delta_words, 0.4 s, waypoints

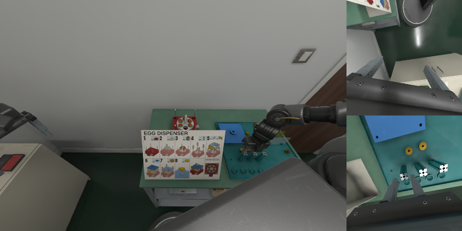R 419 658 341, 0 100 0, 100 0 -1, 34. L -403 314 166, 0 100 0, -39 0 -92, 110. Base. Camera 774, 0 73 69, 100 0 0

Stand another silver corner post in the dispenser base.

R down 50 near 1 L right 0 B500500500
